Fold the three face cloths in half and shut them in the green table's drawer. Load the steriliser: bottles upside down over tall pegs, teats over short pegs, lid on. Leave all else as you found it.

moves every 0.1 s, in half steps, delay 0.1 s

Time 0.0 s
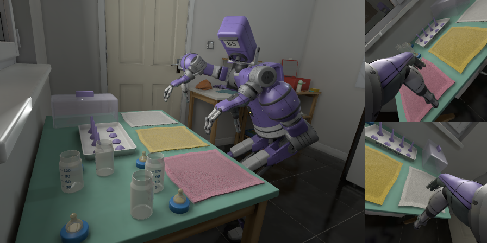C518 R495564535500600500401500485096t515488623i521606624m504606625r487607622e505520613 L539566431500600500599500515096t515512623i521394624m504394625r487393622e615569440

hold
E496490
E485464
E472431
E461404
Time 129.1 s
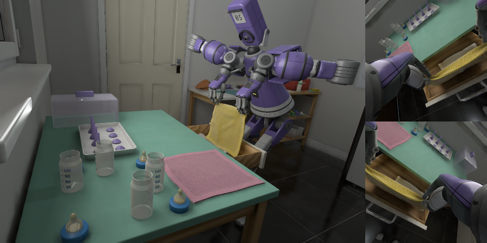C518 R549560527518598510414521454001t517542622i521559625m504558625r487553622e517489591 L572560485518598510586479546000t517457623i525441626m504444625r488449622e656510467

hold
Ri499481492
Rm501490496
hold
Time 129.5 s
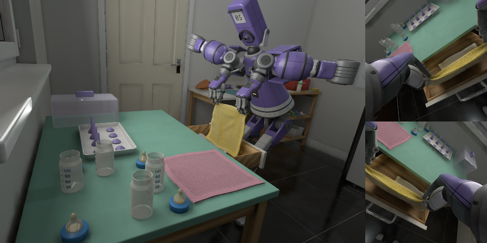C518 R549560527518598510414521454001t517542623i521558626m504558625r487552622e517489591 L572560485518598510586479547000t517457623i525441626m504444625r488449622e656510467

Rt502526487
Rr500499500
Ri499481492
hold
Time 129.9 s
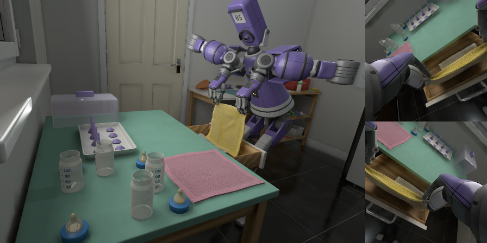C518 R549560527518598510414521454001t517542623i521558626m504558626r487551622e517489591 L572560485518598510586479546000t517457623i525441626m504444625r488449622e656510467

hold
hold
hold
hold
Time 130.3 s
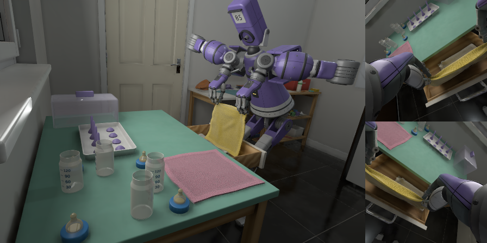C518 R549560527518598510414521454001t517542623i521558626m504558626r487551622e517489591 L572560485518598510586479546000t517457623i525441626m504444625r488449622e656510467

hold
hold
hold
hold
hold
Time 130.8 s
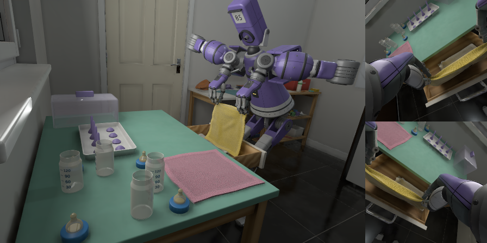C518 R549560527518598510414521454001t517542623i521558626m504558626r487551622e517489591 L572560485518598510586479546000t517457623i525441626m504444625r488449622e656510467

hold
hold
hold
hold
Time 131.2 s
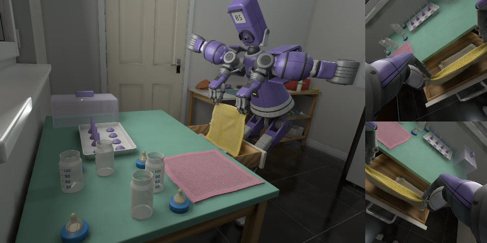C518 R549560527518598510414521454001t517542623i521558626m504558626r487551622e517489591 L572560485518598510586479546000t517457623i525441626m504444625r488449622e656510467

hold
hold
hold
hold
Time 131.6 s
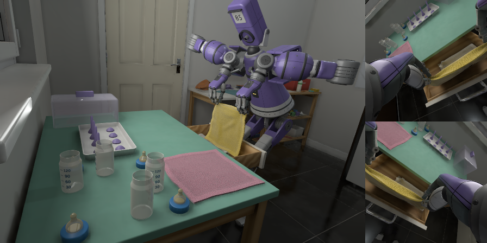C518 R549560527518598510414521454001t517542623i521558626m504558626r487551622e517489591 L572560485518598510586479546000t517457623i525441626m504444625r488449622e656510467

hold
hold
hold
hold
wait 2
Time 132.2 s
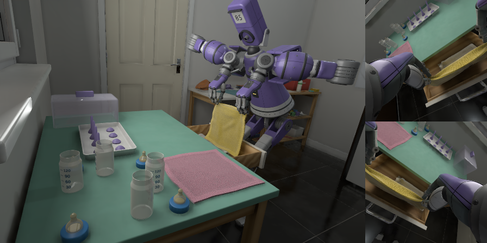C518 R549560527518598510414521454001t517542623i521558626m504558626r487551622e517489591 L572560485518598510586479546000t517457623i525441626m504444625r488449622e656510467

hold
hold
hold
Rm500489495
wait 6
R502496501500500496500 L503496499501500498500
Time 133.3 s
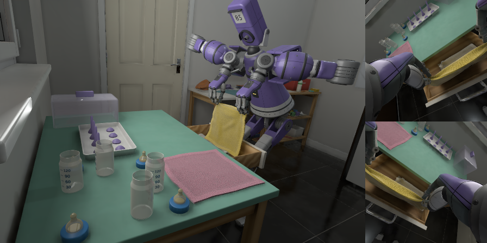C518 R549560527518598510414521454001t517542623i521558626m503557626r487551622e517489591 L572560485518598510586479546000t517457623i525441626m504444625r488449622e656510467

R506492502502500494500 L506492502503500495500
R508488503504500493500 L508488503504500493500
R511488502505500492500 L511488502505502492500
R512492503505500489500t502527487 L512494503505502489500
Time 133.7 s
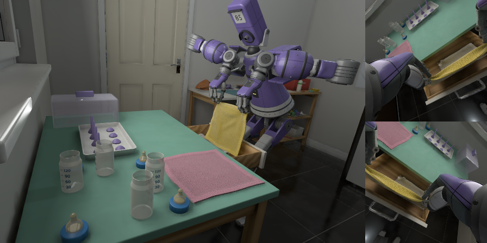C518 R551559527522597512414525454001t517542623i521558626m503556626r487551622e516489592 L573559485521597512585476546000t517457623i525441626m504444625r488449622e656510467

R513500506506500490500 L514500504505500489500
R513506506506500490500 L513506506506500490500
R514510504505500489500i498480492 L514508504506500490500
R511514502 L510514504
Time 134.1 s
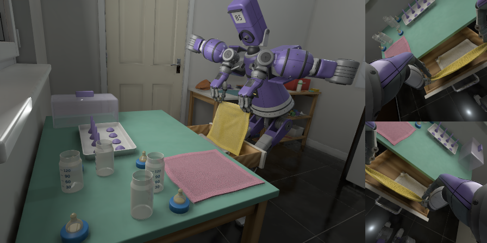C518 R554558529529594516417533456001t517542623i521558626m503556626r487551622e516490592 L576558486529595515583467544000t517457623i525441626m504444625r488449622e655510466

R503516502r500499500 L503518502
R500518500501498503500 L500518500i495519492r500501500
R500520500 L501518498499500502500
R500518500499500502500 L501516498t502474487
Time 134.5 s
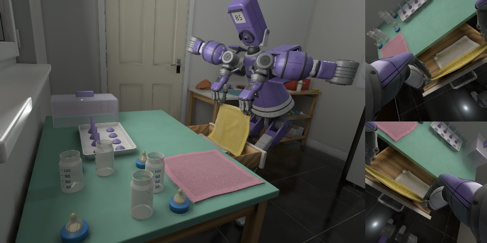C518 R555561529531594517418535456000t515542623i516558626m503556625r487550622e516492591 L578562487531593517583464544000t517457623i524441626m504444625r488449622e655510466

R499512502 L500512500i499520492
L500506500m501509496
hold
R500500500
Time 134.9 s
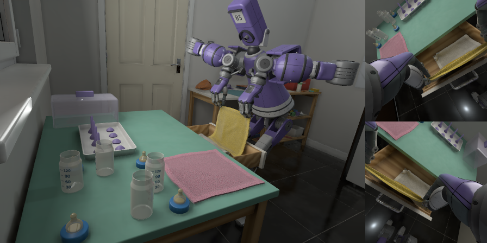C518 R555564529530594516417534455000t515542623i516558626m503556626r487550622e516493591 L578564487531594517583465544000t516457623i522441626m504444625r488450622e656510466

hold
hold
hold
hold
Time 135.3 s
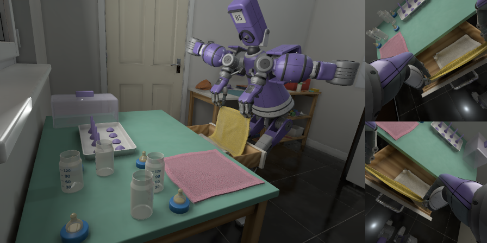C518 R555564529530594516417534455000t515542623i516558626m503556626r487550622e516493591 L578564486531594517583465544000t517457623i522441626m505444625r488450622e656510466

hold
hold
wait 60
R500492500 L500492500
R500482500 L498482499
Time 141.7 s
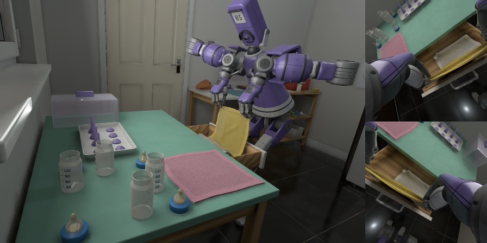C518 R555564529530594516417534455000t515542623i516558626m503556625r487550622e516493591 L578564486531594517583465544000t517457623i522441626m505444625r488450622e656510466

R498476499501500498500e501482506 L498476499
R498474499e500482507 L498474499501500498500
R498472499501500498500e501486506 L498472499
R496474500e500486507 L498474499
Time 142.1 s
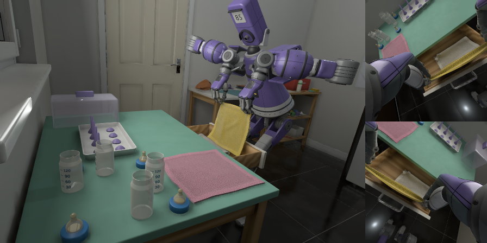C518 R555559529531594517418535455000t515542623i516558626m503556625r487550622e516490592 L577559486531593517583464544000t517458623i522441626m505444625r488450622e655510466

R496472500e504482505 L498472499
R498474499 L498474499
R498478499 L498478499
R500482500 L498484499
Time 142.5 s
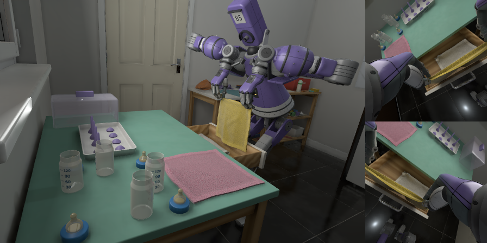C518 R554553528531593517418536456000t515542623i516558626m503556625r487550622e516487593 L577553486531594517583465544000t517458623i522441626m505444625r488450622e654510466

L498490499
R500498500
hold
hold
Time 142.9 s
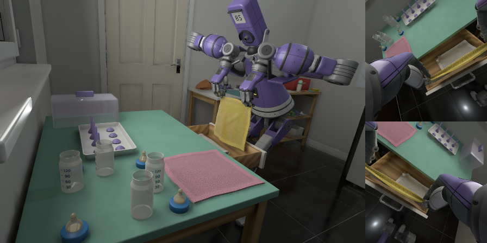C518 R554551528531593517418536456000t515542623i516558626m503556625r487550622e517486593 L577551486531593517583464544000t517458623i522441626m505444625r488450622e653509466

hold
hold
hold
hold
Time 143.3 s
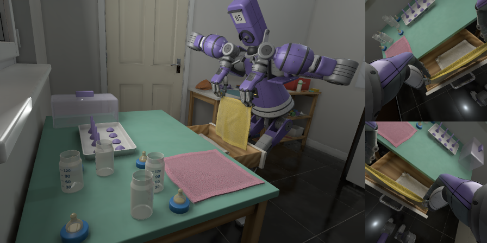C518 R554551528531593517418536456000t515542623i516558626m503556625r487550622e517486593 L577551486531593517583464544000t517458623i522441626m505444625r488450622e653509466

hold
hold
hold
hold
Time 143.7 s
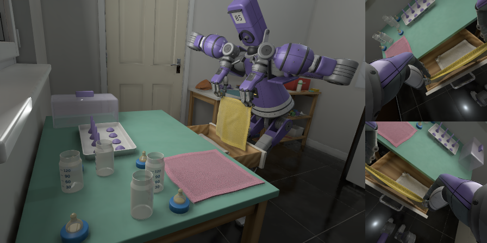C518 R554551528531593517418536456000t515542623i516558626m503556625r487550622e517486593 L577551486531593517583464544000t517458623i522441626m505444625r488450622e653510466

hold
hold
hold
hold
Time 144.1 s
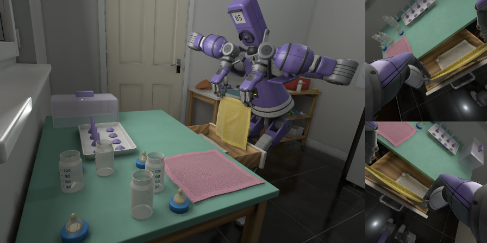C518 R554551528531593517418536456000t515542623i516558626m503556625r487550622e517486593 L577551486531593517583464544000t517458623i522441626m505444625r488450622e653509466

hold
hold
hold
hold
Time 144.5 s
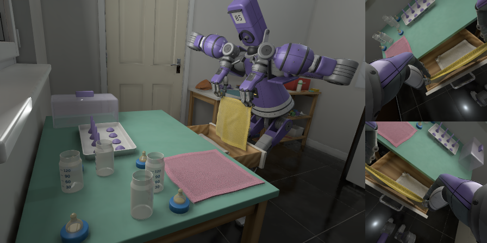C518 R554551528531593517418536456000t515542623i516558626m503556625r487550622e517486593 L577551486531593517583464544000t517458623i522441626m505444625r488450622e653509466

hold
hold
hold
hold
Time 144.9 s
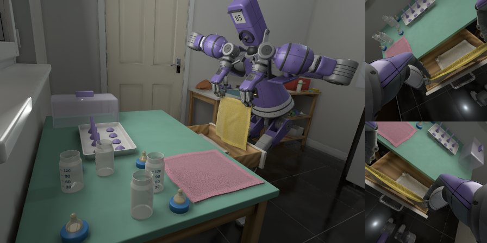C518 R554551528531593517418536456000t515542623i516558626m503556625r487550622e517486593 L577551486531593517583464544000t517458623i522441626m505444625r488450622e653509466

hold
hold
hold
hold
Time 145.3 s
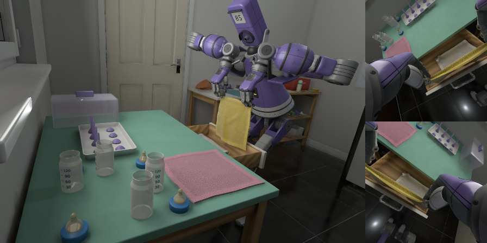C518 R554551528531593517418536456000t515542623i516558626m503556625r487550622e517486593 L577551486531593517583464544000t517458623i522441626m505444625r488450622e653509466

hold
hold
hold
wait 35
R497508498499500502500 L497510498
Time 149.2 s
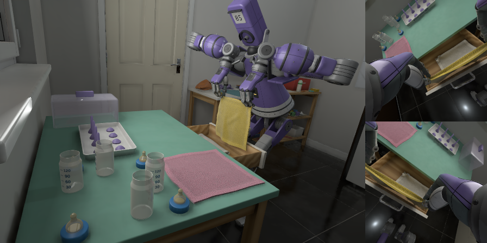C518 R554551528531593517418536456000t515542623i516558626m503556625r487550622e517486593 L577551486531593517583464544000t517458623i522441626m505444625r488450622e653509466

R492518497498500503500 L493518496498500503500
R490526496497500505500 L492526495497500505500
R490528494497500505500 L492528495497500505500
R490530494498500506500 L489530495496500507500
